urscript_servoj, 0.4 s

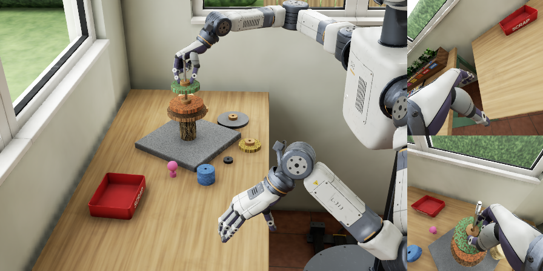R joints 90 76 -86 102 84 -50 52, 593 -353 251, 11 45 -88, 97 -24 0, 15, tips 15 26 124, 15 68 125, 6 44 66, -9 40 59, -21 40 54. L joints 18 46 -3 126 42 -95 27, 492 320 161, 0 0 -100, -100 0 0, 96, tips 15 12 123, 21 -106 124, 4 -106 125, -13 -107 122, -28 -104 102. Torso joints 608. Base. Camera 658 1204 958, -7 -86 -51, -99 10 -3
servoj([1.5771, 1.3291, -1.4936, 1.7801, 1.4635, -0.8740, 0.9004]) # right
rq_move(214) # right
set_thumb([0.015, 0.026, 0.124]) # right
set_index([0.015, 0.068, 0.125]) # right
set_middle([0.006, 0.044, 0.066]) # right
set_ring([-0.009, 0.040, 0.059]) # right
set_little([-0.021, 0.040, 0.054]) # right
servoj([0.3199, 0.7995, -0.0564, 2.1925, 0.7245, -1.6646, 0.4679]) # left
rq_move(0) # left
set_thumb([0.015, 0.012, 0.123]) # left
set_index([0.021, -0.106, 0.124]) # left
set_middle([0.004, -0.106, 0.125]) # left
set_ring([-0.013, -0.107, 0.122]) # left
set_little([-0.028, -0.104, 0.102]) # left
set_torso([0.608])
set_base([0.000, 0.000, 0.0000])

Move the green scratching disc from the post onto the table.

servoj([1.7860, 1.2784, -1.4592, 1.7118, 1.5711, -1.0969, 0.8705]) # right
rq_move(254) # right
set_thumb([0.017, 0.050, 0.116]) # right
set_index([0.019, 0.044, 0.117]) # right
set_middle([0.006, 0.044, 0.063]) # right
set_ring([-0.010, 0.042, 0.057]) # right
set_little([-0.021, 0.042, 0.051]) # right
servoj([0.3295, 0.8009, -0.0558, 2.1934, 0.7306, -1.6734, 0.4693]) # left
set_torso([0.605])
set_base([0.000, 0.000, -0.0001])
